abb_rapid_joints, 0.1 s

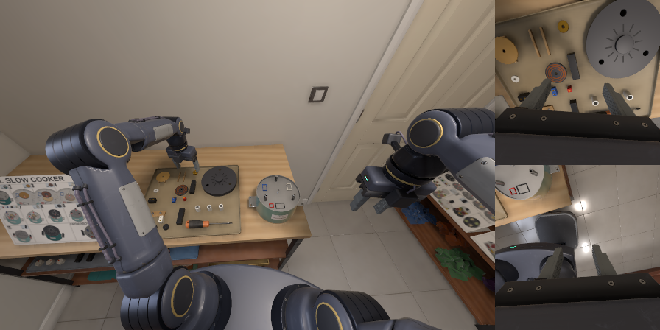R joints -6 -15 5 106 -18 92 11, 282 -263 1223, 0 0 -100, 0 -100 0, 48. L joints 7 34 -6 80 -18 64 -11, 526 339 1022, -1 0 -100, -11 -99 1, 85. Torso joints 579. Base. Camera 51 9 1592, 67 7 -74, 11 -99 0
T_ROB_R: MoveAbsJ [-5.9,-14.8,5.2,106.3,-18.3,92.2,10.9], vmax, fine, tool0;
T_ROB_R: g_MoveTo 47.7;
T_ROB_L: MoveAbsJ [7.4,34.0,-5.6,79.6,-18.2,63.7,-10.6], vmax, fine, tool0;
T_ROB_L: g_MoveTo 84.6;
Set_torso [579.0];
Set_base [0.0,0.0,0.0];

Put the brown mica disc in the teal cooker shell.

T_ROB_L: MoveAbsJ [13.4,37.0,-5.6,73.1,-17.7,64.8,-18.7], vmax, fine, tool0;
Set_base [0.0,-0.2,0.0];
